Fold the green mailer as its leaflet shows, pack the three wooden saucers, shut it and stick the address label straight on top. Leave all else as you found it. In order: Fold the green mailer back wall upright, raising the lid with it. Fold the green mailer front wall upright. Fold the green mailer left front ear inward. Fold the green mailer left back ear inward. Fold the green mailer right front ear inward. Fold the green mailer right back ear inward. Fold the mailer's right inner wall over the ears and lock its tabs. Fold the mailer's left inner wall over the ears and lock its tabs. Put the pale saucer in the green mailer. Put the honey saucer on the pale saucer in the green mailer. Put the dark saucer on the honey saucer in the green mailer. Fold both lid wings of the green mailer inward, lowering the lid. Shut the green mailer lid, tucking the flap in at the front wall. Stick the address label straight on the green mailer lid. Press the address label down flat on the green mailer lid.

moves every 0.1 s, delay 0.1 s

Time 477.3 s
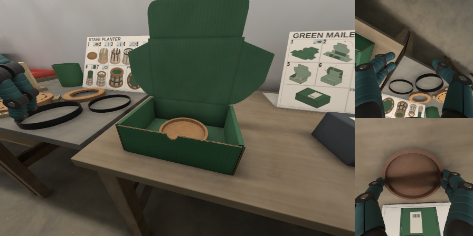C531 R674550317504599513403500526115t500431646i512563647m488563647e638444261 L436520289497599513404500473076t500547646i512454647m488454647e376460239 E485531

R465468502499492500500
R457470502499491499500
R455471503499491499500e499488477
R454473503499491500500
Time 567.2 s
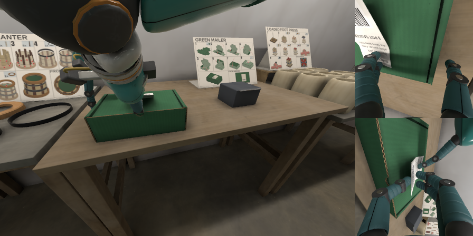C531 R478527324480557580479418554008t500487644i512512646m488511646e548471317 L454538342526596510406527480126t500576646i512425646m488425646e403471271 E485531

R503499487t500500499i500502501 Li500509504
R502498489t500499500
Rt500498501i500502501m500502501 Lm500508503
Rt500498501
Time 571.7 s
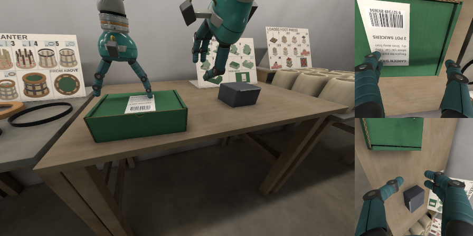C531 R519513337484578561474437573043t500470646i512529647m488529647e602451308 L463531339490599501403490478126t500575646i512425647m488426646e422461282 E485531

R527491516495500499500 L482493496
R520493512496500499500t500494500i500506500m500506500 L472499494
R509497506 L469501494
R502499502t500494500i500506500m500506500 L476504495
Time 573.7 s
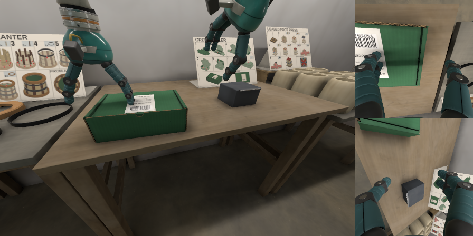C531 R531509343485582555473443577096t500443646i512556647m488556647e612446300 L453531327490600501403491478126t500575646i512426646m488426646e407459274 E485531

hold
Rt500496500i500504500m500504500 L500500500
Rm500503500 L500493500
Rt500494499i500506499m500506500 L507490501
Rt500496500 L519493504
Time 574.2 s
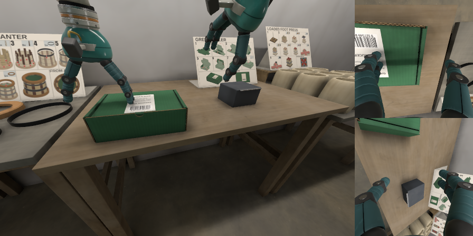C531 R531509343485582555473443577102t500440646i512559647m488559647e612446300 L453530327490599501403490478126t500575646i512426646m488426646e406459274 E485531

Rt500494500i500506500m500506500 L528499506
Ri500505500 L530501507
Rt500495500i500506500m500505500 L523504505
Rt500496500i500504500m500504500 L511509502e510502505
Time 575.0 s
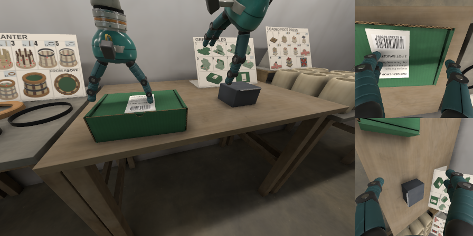C531 R531509343485582555473443577126t500427646i512572646m488572646e612446300 L466531330490599501403490478126t500575646i512426646m488426646e417460280 E485531

Rt500498500i500502500m500502500 L500500500
L500493500
Ri500501500 L502491491
L505495473
L506504470
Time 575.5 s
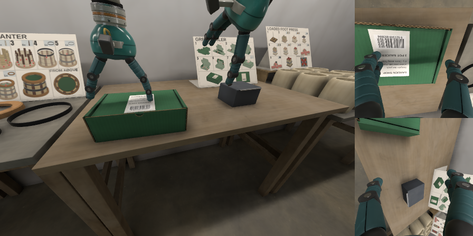C531 R531509343485582555473443577126t500425646i512574646m488574646e612446300 L466529329490599501403490478126t500575646i512426646m488426646e416458279 E485531

L503510483
L501511496
hold
L500504500
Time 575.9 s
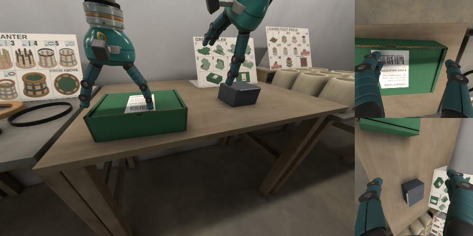C531 R531509343485582555473443577126t500425646i512574646m488574646e612446300 L468531320489599501403490478126t500575646i512426646m488426646e413459278 E485531

hold
hold
hold
L500502500
L500496500
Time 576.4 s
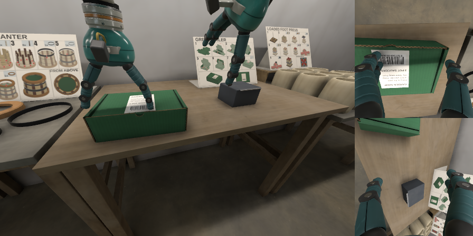C531 R531509343485582555473443577126t500425646i512574646m488574646e612446300 L468531320490600501403491478126t500575646i512426646m488426647e413460278 E485531

L498491500
L488491498
L476496495e482493489
L470500494e478494486
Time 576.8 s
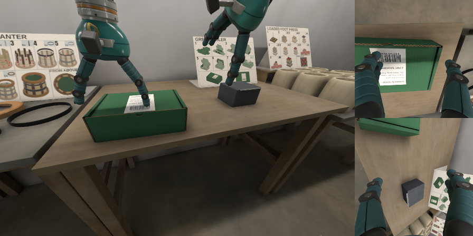C531 R531509343485582555473443577126t500425646i512574646m488574646e612446300 L464528320489599501403490478126t500575646i512426646m488426646e411458277 E485531

L472502495
L483508497
L494512498
L499509499
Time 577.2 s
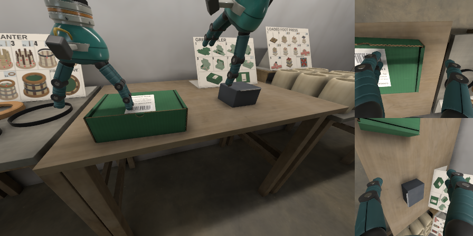C531 R531509343485582555473443577126t500425646i512574646m488574646e612446300 L455531318489599501403490478126t500575646i512426646m488426647e404457272 E485531

L500502500
L500493500
L498482501500500501500
L489473504501500499500
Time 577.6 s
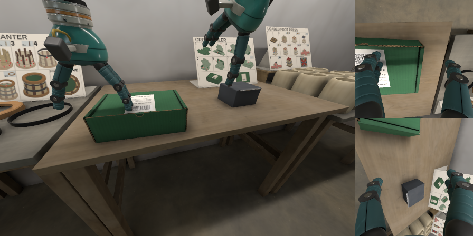C531 R531509343485582555473443577126t500425646i512574646m488574646e612446300 L455530317490599501403490478126t500575646i512426646m488426646e403458272 E485531

L478472507501500496500
L470473510501500494500
L467473511501500494500
L467473510501501494500
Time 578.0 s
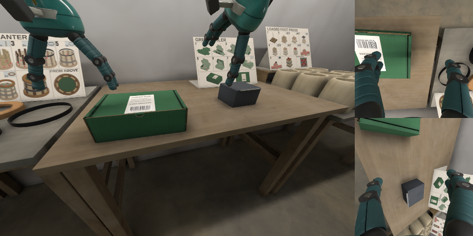C531 R531509343485582555473443577126t500425646i512574646m488574646e612446300 L445518321496600503403497478126t500575646i512426646m488426646e397453266 E485531

L469475510501501494500e486490484
L481485506501500496500
hold
L500500500
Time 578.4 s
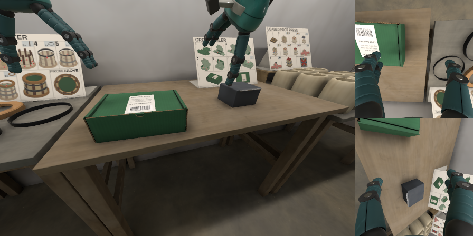C531 R531509343485582555473443577126t500425646i512574646m488574646e612446300 L435509324503600504402504479126t500575646i512426646m488426646e391450260 E485531

hold
hold
hold
hold
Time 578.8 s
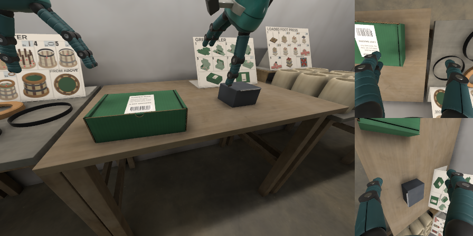C531 R531509343485582555473443577126t500425646i512574646m488574646e612446300 L435509324503600504402504478126t500575646i512426646m488426646e391450260 E485531

hold
hold
hold
hold
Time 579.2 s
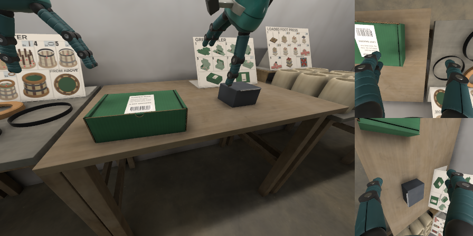C531 R531509343485582555473443577126t500425646i512574646m488574646e612446300 L435509324503600504402504478126t500575646i512426646m488426646e391450260 E485531

done
